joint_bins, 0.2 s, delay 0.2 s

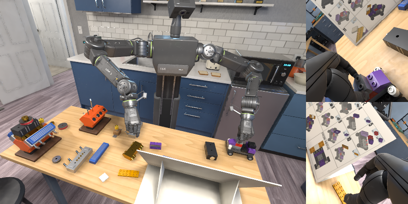R joints 103 48 -123 104 62 -38 53, 561 -182 1043, 0 0 -100, 94 34 0, 18, tips 13 18 105, 13 60 105, 6 36 62, -9 34 55, -18 33 50. L joints 16 75 -41 108 53 -36 23, 460 356 937, 1 0 -100, -97 25 -1, 15, tips 13 -19 104, 13 -56 104, 5 -38 53, -9 -36 47, -19 -35 43. Torso joints 841. Base. Camera 1072 -106 1508, -86 -1 -51, -4 100 4

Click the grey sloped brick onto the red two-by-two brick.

128 128 128 128 128 128 128 182 128 119 126 129 136 126 128 128 128 128 128 128 128 128 128 128 128 128 128 128 128 128 0 128 128 128 128 128 128 128 128 128 128 128 128 128 128 128 128 128 128 128
